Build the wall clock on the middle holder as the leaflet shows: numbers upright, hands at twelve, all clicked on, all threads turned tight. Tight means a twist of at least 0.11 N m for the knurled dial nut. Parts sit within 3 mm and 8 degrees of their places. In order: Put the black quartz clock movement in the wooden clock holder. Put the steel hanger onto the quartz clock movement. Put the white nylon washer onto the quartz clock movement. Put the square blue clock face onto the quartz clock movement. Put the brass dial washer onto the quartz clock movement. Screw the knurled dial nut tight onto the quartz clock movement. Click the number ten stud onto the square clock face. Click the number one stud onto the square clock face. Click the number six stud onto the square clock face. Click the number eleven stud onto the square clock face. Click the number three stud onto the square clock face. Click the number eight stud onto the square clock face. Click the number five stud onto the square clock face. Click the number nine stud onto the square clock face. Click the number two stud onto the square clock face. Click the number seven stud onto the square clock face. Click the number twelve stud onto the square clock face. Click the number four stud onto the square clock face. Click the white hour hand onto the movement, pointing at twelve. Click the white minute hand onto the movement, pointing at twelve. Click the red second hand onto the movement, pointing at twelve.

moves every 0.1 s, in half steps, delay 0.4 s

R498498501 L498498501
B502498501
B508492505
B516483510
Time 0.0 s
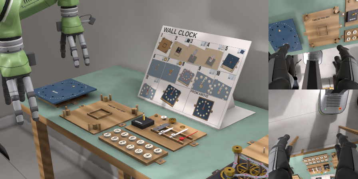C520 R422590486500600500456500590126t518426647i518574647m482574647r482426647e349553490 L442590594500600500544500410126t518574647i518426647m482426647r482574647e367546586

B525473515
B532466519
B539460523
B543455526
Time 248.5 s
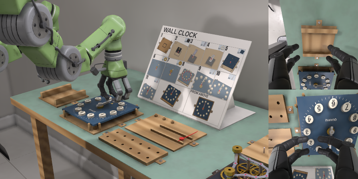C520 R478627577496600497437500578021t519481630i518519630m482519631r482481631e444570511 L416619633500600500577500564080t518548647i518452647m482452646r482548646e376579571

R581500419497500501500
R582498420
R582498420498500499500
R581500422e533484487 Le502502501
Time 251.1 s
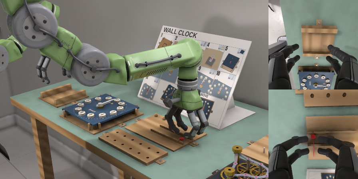C520 R530638528495600496436500577021t519481630i518519630m482519631r482481631e464568497 L416619633500600500577500564080t518548647i518452647m482452646r482548646e376579571

R498516499
R498510499500502500500
hold
hold
hold
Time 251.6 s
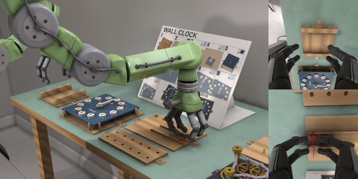C520 R530640528495600496436500577021t519481630i518519630m482519631r482481631e464568497 L416619633500600500577500564080t518548647i518452647m482452646r482548646e376579571

Rt500506500i500496500m500495500r500505500
hold
Ri500496500
Rt500503500i500496500m500495500r500505500
Ri500496500m500495500r500505500
Rt500503500i500496500m500495500r500505500
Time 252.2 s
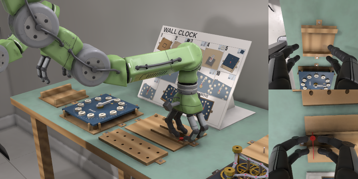C520 R530641528495600496437500577020t519482630i518518630m482518630r482482630e464568497 L416619633500600500577500564080t518548647i518452647m482452646r482548646e376579571

Rt500503500i500496500m500495500r500505500
Rt500499500i500501500m500495500r500505500
Rm500495500r500505500
Rt500501499i500497499m500499499r500501499
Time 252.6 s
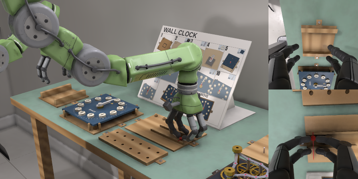C520 R530641528495600496437500577009t519488631i518513630m482512630r482488630e464568497 L416619633500600500577500564080t518548647i518452647m482452646r482548646e376579571

Rt500504498i500494497m500496497r500504497
Rt500506498i500492497m500495496r500505496
Rt500506497i500492496m500494496r500506496
Ri500491496m500493496r500507496
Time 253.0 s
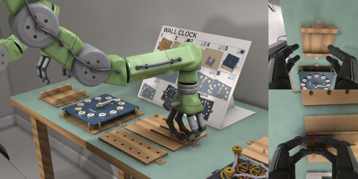C520 R530641528494600496437500577009t519488631i518513631m482507631r482493631e464568497 L416619633500600500577500564080t518548647i518452647m482452646r482548646e376579571

R498494499i500490495
R498484499
R497462501
R495440504
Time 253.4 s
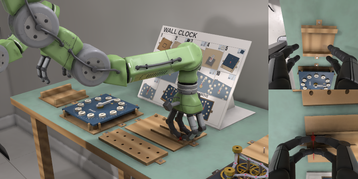C520 R530640528495600496437500577008t519488631i518512631m482507630r482493630e464568497 L416619633500600500577500564080t518548647i518452647m482452646r482548646e376579571

R476436521
R448452546
R426476566
R418490575
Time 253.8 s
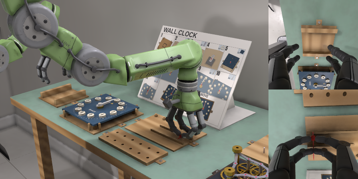C520 R530637528494600496437500577008t519488631i518512631m482507630r482493630e464568497 L416619633500600500577500564080t518548647i518452647m482452646r482548646e376579571

R417498577
R417500577
R417500577
R416500574
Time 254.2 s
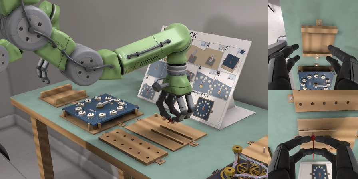C520 R522627536495600496437500577008t519488631i518512631m482507630r482493630e459568498 L416619632500600500577500564080t518548647i518452647m482452646r482548646e376579571

R416498574
R418498575
R418498575
R418500575
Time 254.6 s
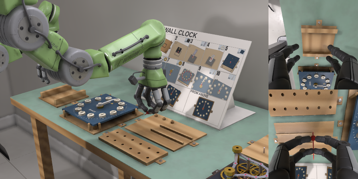C520 R505627552495600495437501577008t519488631i518512631m482507630r482493630e452570502 L416619633500600500577500564080t518548647i518452647m482452646r482548646e376579571

R421500574
R421498574
R428498565
R441498551
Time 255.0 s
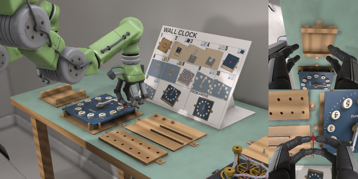C520 R488627568495600495437501577008t519488631i518512631m482507630r482493630e447570507 L416619633500600500577500564080t518548647i518452647m482452646r482548646e376579571

R458498538
R470502524
R483504513
R494508503
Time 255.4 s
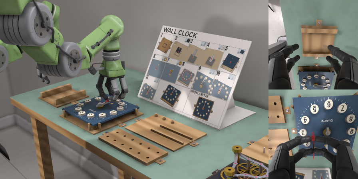C520 R472627583495600495437501577008t519488631i518512631m482507630r482493630e444568515 L416619633500600500577500564080t518548647i518452647m482452646r482548646e376579571

R498508499
R502506497
R502504497
hold
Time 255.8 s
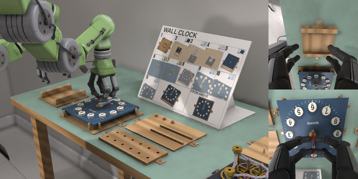C520 R465628589495600495437500577008t519488631i518512631m482507630r482493630e442567519 L416619633500600500577500564080t518548647i518452647m482452646r482548646e376579571

hold
R499498497
hold
hold
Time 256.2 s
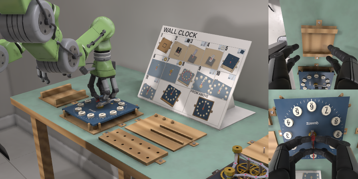C520 R465630589495600495437500577008t519488631i518512631m482507630r482493630e443567519 L416619633500600500577500564080t518548647i518452647m482452646r482548646e376579571

hold
hold
R500498496
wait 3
Rt499507496i500490494
hold
hold
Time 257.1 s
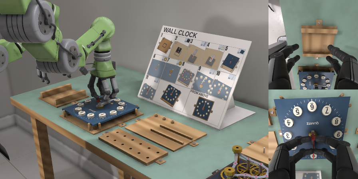C520 R465630589495600496437500577008t519488631i518512631m482507630r482493630e442568519 L416619633500600500577500564080t518548647i518452647m482452646r482548646e376579571

R499500497
R500502496500498500500
R500504496
hold
R499502497
hold
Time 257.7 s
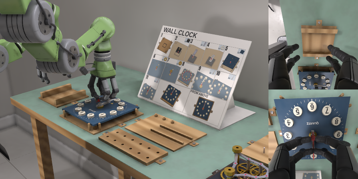C520 R465630589495600496437500577008t518488631i518512631m482507630r482493630e443568519 L416619633500600500577500564080t518548647i518452647m482452646r482548646e376579571

R499502497
R499502497
R499504497
hold
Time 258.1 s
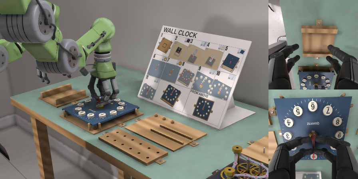C520 R465631589495600495436500577008t518488631i518512631m482507630r482493630e443568519 L416619633500600500577500564080t518548647i518452647m482452646r482548646e376579571

hold
R499506497t501508495i500488493m500492496r500508495
R499510497501500498500t501509494i500486491m500490494r500510494
R499514497
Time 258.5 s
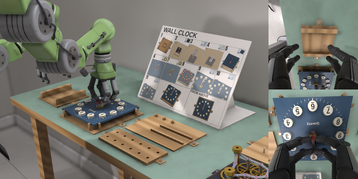C520 R465631589495600495436500577008t518488631i518512631m482507630r482493630e443568519 L416619633500600500577500564080t518548647i518452647m482452646r482548646e376579571

R499516497502500497500
R499516497i500486492
hold
R499514497500500500500
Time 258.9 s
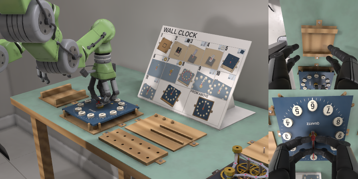C520 R465632589495600496436500577008t519488630i518512630m482507630r482493630e443568519 L416619633500600500577500564080t518548647i518452647m482452646r482548646e376579571

Rt500509496i500486494m500489493r500511493
Rt500507498i500490496m500492495r500509495
R499508497t500502499i500496499m500497498r500503498
R499504497499500502500t500499500i500501500m500501500r500499500
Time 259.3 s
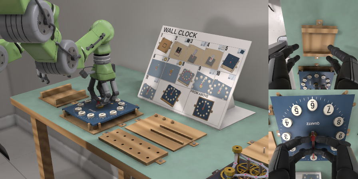C520 R465632589496600497436500577008t519488629i518512629m482507630r482493630e442568519 L416619632500600500577500564080t518548647i518452647m482452646r482548646e376579571

R499502497t500498500
R499498497t500498500i500502500m500503500r500498500
Rt500497500i500503500m500503500r500497500
R499494497500500500500t500494500i500506500m500508500r500492500
Rt500489501i500512501m500515500r500485500
R501494498t500487501i500514501m500517500r500483500
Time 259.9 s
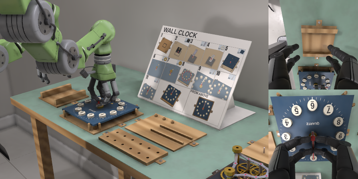C520 R465632589495600496436499577009t519487629i518513629m482507630r482492630e443568519 L416619633500600500577500564080t518548647i518452647m482452646r482548646e376579571

R500480496t500491501i500510501
R501458494
R506440478
R513436457501500498500
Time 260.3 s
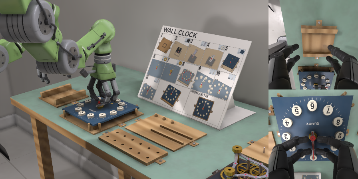C520 R465632589494600496436500577021t519481629i518518629m482514630r482485630e442568519 L416619633500600500577500564080t518548647i518452647m482452646r482548646e376579571

R524444431502500497500
R531458414502500497500
R534466404502500497500
R534470404500500496500
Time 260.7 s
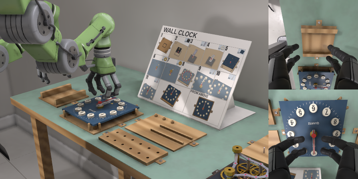C520 R465624588495600496436499577040t519472630i518528630m482527630r482473630e442567517 L416619633500600500577500564080t518548647i518452647m482452646r482548646e376579571

R528474415500500496500
R524478429
R517486450499500497500
R511492469
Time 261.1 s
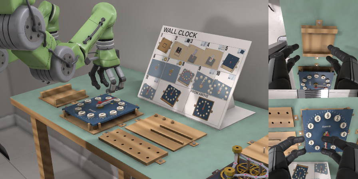C520 R471615572497600499436499577040t519472630i518528630m482527630r482473630e441569505 L416619633500600500577500564080t518548647i518452647m482452646r482548646e376579571

R505496482
R504496489500500500500
hold
hold
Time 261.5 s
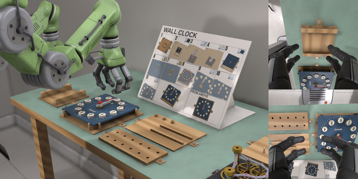C520 R476610558499600500436499577040t519472630i518528630m482527630r482473630e438569495 L416619633500600500577500564080t518548647i518452647m482452646r482548646e376579571

hold
hold
hold
hold
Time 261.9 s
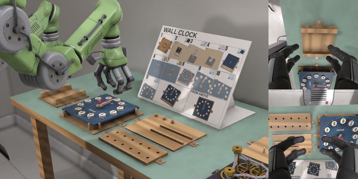C520 R477609556500600500436500577040t519472630i518528630m482527630r482473630e437569493 L416619633500600500577500564080t518548647i518452647m482452646r482548646e376579571

hold
hold
hold
hold
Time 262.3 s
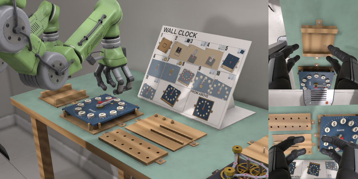C520 R477609556500600500436500577040t519472630i518528630m482527630r482473630e437569493 L416619633500600500577500564080t518548647i518452647m482452646r482548646e376579571

hold
hold
hold
hold
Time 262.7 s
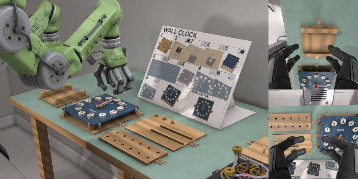C520 R477609556500600500436500577040t519472630i518528630m482527630r482473630e437569493 L416619633500600500577500564080t518548647i518452647m482452646r482548646e376579571

done
